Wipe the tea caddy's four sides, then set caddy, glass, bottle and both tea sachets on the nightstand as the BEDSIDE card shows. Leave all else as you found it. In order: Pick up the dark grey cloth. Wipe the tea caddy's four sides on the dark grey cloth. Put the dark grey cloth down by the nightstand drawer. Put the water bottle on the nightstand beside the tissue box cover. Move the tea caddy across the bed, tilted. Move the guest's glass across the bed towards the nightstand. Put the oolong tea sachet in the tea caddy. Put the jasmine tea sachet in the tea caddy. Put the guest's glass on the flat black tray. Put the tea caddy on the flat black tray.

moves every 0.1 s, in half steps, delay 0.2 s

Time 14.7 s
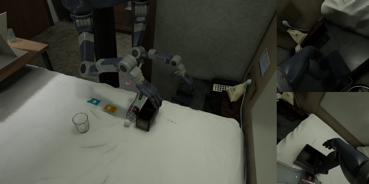C543 R515676418500600500591500458092t515493625i521600625m504601625r488601622l472601604e432658464 L588732500500600500414500552050t515485624i521421626m504421625r488420622l473418609e501686556

hold
hold
R499504501 L501502501
R499516501 L500514500
R499534499 L499528499
R499554499500498500500 L499544499
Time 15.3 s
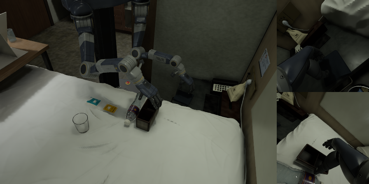C543 R515676418500600500591500458092t515493625i521600625m504601625r488601622l472601604e432659464 L588732500500600500414500552050t515485624i521421626m504421625r488420622l473418609e501687556

R499568499 L499552499
R499564499 L500546500
R499554501 L500532500
R499540501 L499520501
R500526503 L499514501
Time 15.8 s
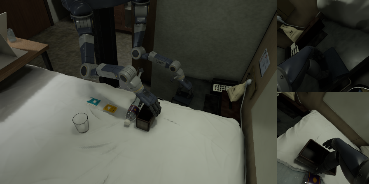C543 R515691417500600500591500459092t515493625i521600625m504601625r488601622l472601604e431665468 L588744500500600500414500552050t515485624i521421626m504421625r488420622l473418609e501687557

R500514503
hold
hold
Lm500499500
Rt500499499
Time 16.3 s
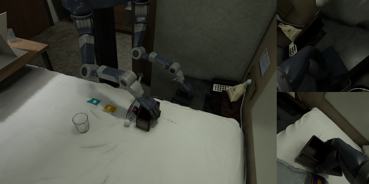C543 R515697417500600500591500459092t515494625i521600625m504601625r488601622l472601604e430667470 L588746500500600500414500552049t515485624i521421626m504421625r488420622l473418609e502687557

Li500500499
hold
R499500501t500506500m500492500r500493500 Lt500495501i500505500m500504501r500505500l500505500
Rt500513500m500488500r500488500 Lt500495500
Rt500513500i500499500m500488500r500488500 Lm500505500r500505500l500505500
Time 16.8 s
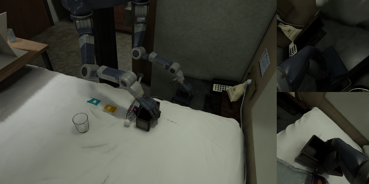C543 R515697417500600500591500459092t515494624i521601625m504601625r488601622l472601604e430667470 L588747500500600500414500552050t515486624i521421625m504421625r488420622l473418609e502687557

Rt500502500i500498500m500501500r500498500 Lt500495500i500505500m500506500r500505500l500505500
Rt500515501i500490502m500498500r500499500 Li500505500r500505500l500505500
Rt501532499i499482503m500494500l500499501 Lt500496500i500505500m500505500r500505500l500505500
Rt502541495i499478502m500489499r500494500l500498501 Lt500495500i500505500m500505500r500505500l500505500
Ri499481501l500498501 Lt500494500i500505500m500505500r500505500l500505500
